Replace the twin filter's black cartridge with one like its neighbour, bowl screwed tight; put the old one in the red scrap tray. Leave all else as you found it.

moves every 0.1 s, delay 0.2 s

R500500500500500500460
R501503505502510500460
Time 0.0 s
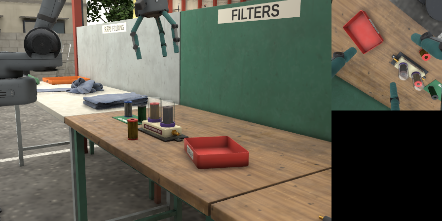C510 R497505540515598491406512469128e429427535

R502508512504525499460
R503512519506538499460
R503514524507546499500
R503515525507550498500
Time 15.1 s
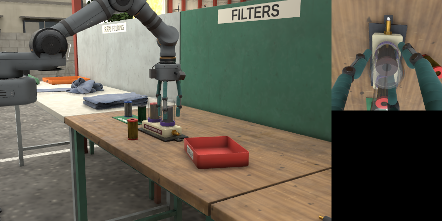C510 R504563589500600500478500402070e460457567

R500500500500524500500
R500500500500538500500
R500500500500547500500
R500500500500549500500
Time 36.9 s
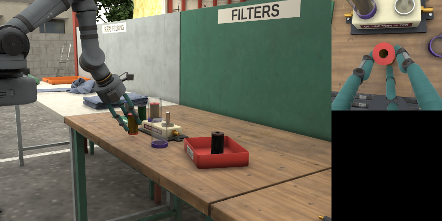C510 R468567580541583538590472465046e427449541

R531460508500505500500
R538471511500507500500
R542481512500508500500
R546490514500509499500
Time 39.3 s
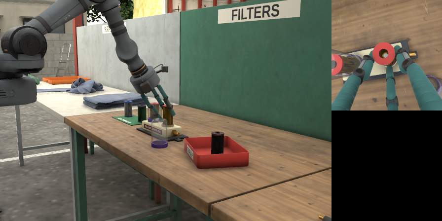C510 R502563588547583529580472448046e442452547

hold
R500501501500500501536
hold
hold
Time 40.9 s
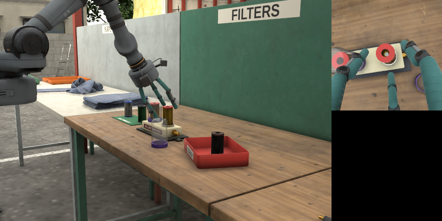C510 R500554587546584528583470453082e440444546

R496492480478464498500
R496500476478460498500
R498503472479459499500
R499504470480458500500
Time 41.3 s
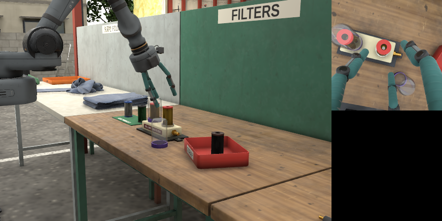C510 R498545582537590524592461502082e438433547

R499504472482457501500
R498503474484456502500
R498503474485455503500
R498503474487455504500
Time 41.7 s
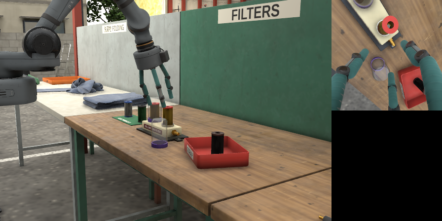C510 R497547570525596515569472567082e441435542

R498504477488455505500
R498506482490455506500
R498507489492458506500
R499508494494464506500
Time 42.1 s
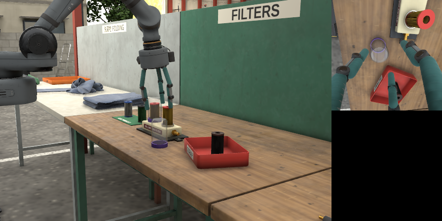C510 R496548558511599507510492599082e445438538

R500506498496476504500
R500503500
R499500500500498500500
R499500500
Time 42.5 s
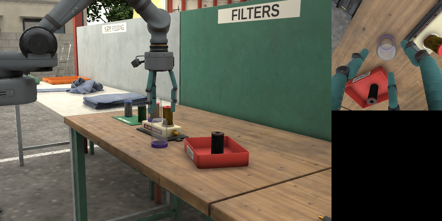C510 R496551555500600500459500591082e451443539

hold
hold
hold
R501506499500483500500
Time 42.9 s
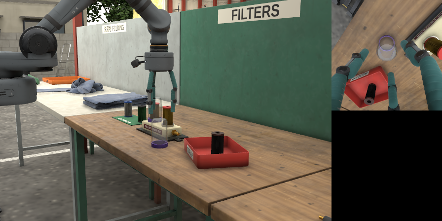C510 R496551555500600500457500590082e451443540

R502514499500466500500
R502524500500461500500
R501532500500462499500
R500535499500465499500
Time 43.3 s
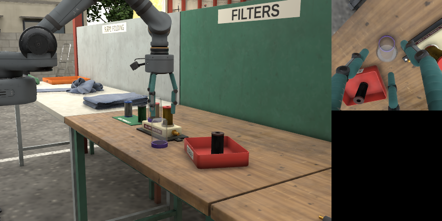C510 R496554555500600500436500577082e453445540

R500534499500469500500
R500529500500475500500
R500523500501482500500
R500512500501490499500
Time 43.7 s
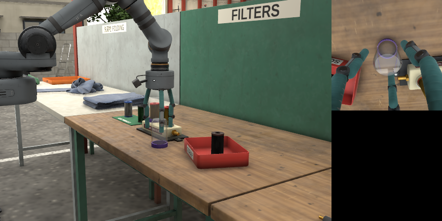C510 R496569555500600499406500533082e458453542

R500503500500497499500
hold
hold
R500500500500499500464
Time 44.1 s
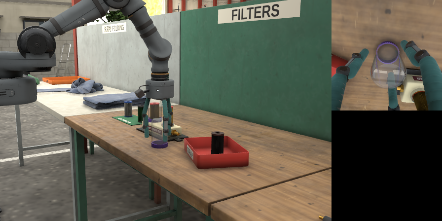C510 R496575555500600500401500516082e460457542

R500500500500497500500
R500500500500496500500
R500500500500496500500
R500500500500496500500
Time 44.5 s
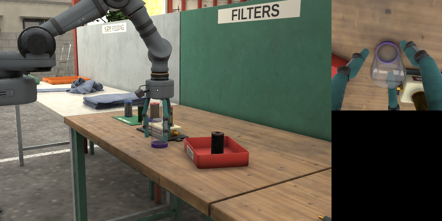C510 R496575555500600500401500514078e460456542

R500500500500496500500
R500500500500496500500
R500499500500496500500
R500497500500495500500
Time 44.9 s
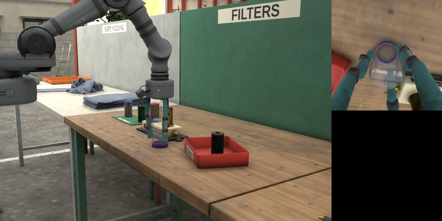C510 R496575555500600500400500507058e460457542

R500494500500493500500
R500485500500491500500
R500475500500489500500e488489493
R500464499500485500500e485483492
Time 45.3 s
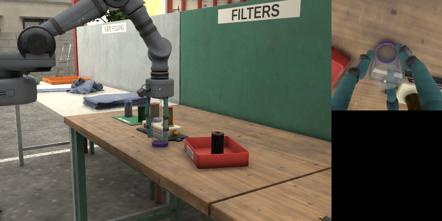C510 R496574555500600500400500499058e460456542

R500457499500482500500
R500455501500482501500
R500457503500482501500
R501462507500481501500
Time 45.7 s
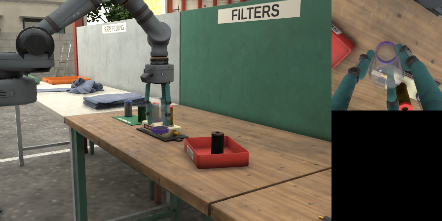C510 R496559554501600500403501477058e453448539

R503469514500481500500
R505478522500482500500
R506486530500482500500
R508494537499481500500
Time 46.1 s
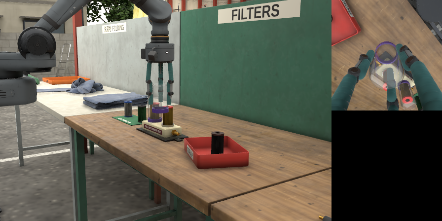C510 R497542558500600500413501451058e448441539

R509500541500481500500
R510502543500482500500
R510502542500483499500
R508502535501485499500
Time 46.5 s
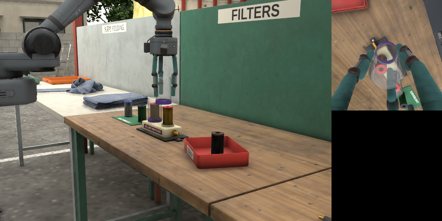C510 R500539573499600500431499428058e451445549

R505501525501489499500
R503500512
R501500503500499500500
hold
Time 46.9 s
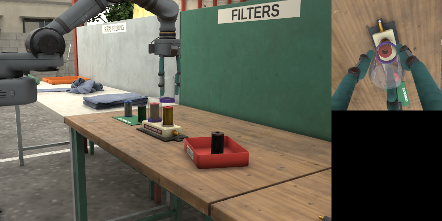C510 R504540588500600500448500414058e455450560

hold
R500508500500496500500
R500518500500491500500
R500528500500489500500
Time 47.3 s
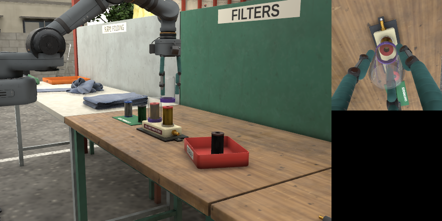C510 R504540589500600500449500414058e455451561

R500533500501489499500
R500533500501489499500
R500529500500490500500
R500522500500494500500
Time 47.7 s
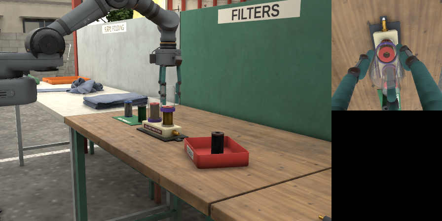C510 R504551589500600500463500407058e457455562

R500515500
R500510500
R500508500
R500504500500507500500
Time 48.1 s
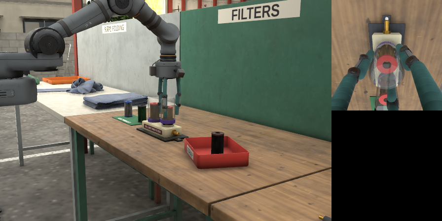C510 R504561589500600500472500404058e459460563

R500503500500518500500
R500503500500534500500e500503498
R500503500500548500500
R500503500500554500500
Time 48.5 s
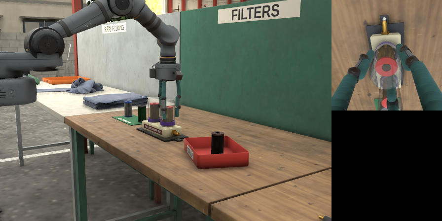C510 R504563589500600500460500408058e460460563

R500503500500554500500
R500503500500555500500
R500503500500555501500
R500503500500555501500
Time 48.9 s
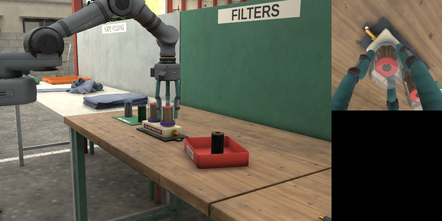C510 R504563589500600500408500461058e460461563

R500503500500556501500
R500502500500555501500
R500502500500555501500e501503499
R500502500500555501500
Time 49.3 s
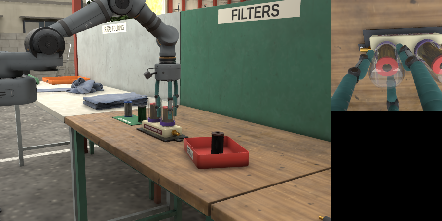C510 R504563589501600500409501542058e460460564

R500502500500555501500
R500502500500555501500
R500502500500555501500
R500502500500556501500
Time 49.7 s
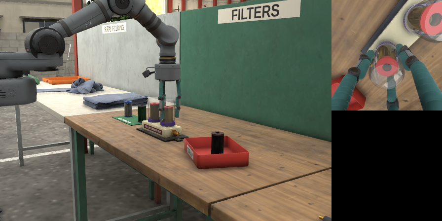C510 R504563589501600500469500595058e460460564

R500502500500556501500
R500502500501555501500
R500502500501555501500
R500501500500555501500
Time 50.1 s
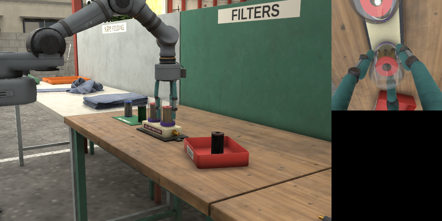C510 R504563589501600500549500587058e460459565

R500501500500555501500e501502499
R500501500500555501500
R500501500500555501500
R500501500500554501500
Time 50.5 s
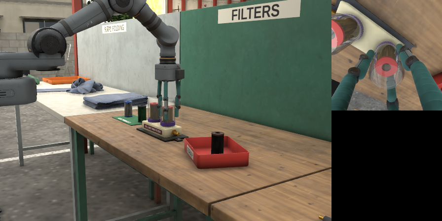C510 R504563589501600500597500523058e460458565

R500501500500554501500
R500501500500554501500
R500501500500551500500
R500501500500532500500
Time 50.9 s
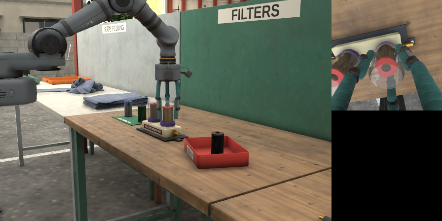C510 R504563589500600500583499444058e460458566

R500500500501511500500
hold
hold
R500501501500500500512
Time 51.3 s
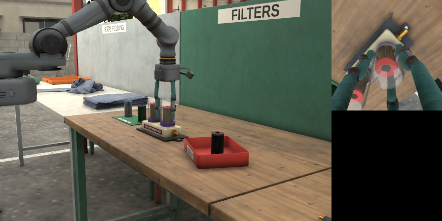C510 R504563589500600500546499411058e460457567

hold
hold
R500500500
hold
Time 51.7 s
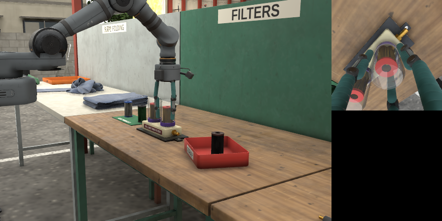C510 R504563589500600499546499411065e460457567

hold
R500500500501498500500
R500500500500492500500
R500499500500483500500
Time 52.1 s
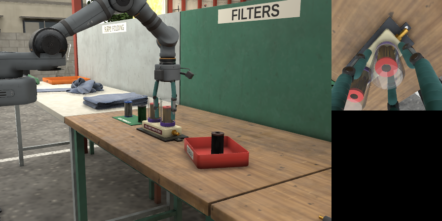C510 R504563589500600500547500411070e460457567

R500499501500467500500
R500500500500453500500
R500500500500448500500
R500500500500447500500e500504496
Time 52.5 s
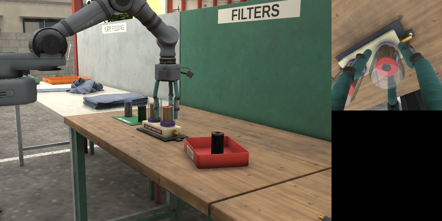C510 R504563589500600500576500435070e460457567

R500500499500447500500
R500500499501447500500
R501500500501447500500
R500500501500447500500
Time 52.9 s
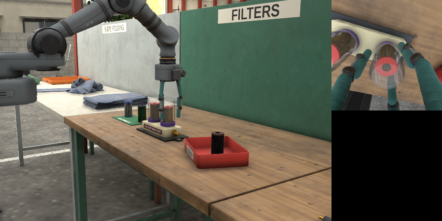C510 R504563589500600500600500510070e460458565

R500500501500447500500
R500500500500447500500
R500500499500447500500
R500500500500447500500
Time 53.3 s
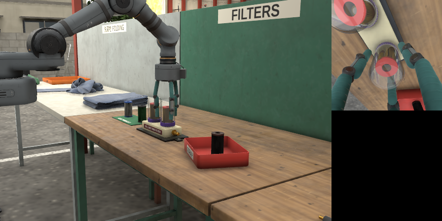C510 R504563589500600500561500579070e460459565

R500500500501447500500
R500500500501447500500
R500500499500447500500
R500500500500447500500e500505497
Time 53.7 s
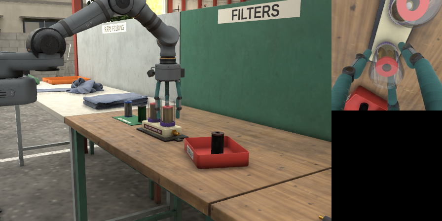C510 R504563589500600500485500599070e460459564

R500500500500447500500
R500500500500450500500
R500500500500469500500
hold
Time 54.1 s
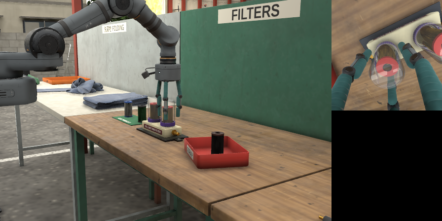C510 R504563589500600500419500558070e460460563

R500500500500499500500
hold
R500500500500500500476
hold
hold
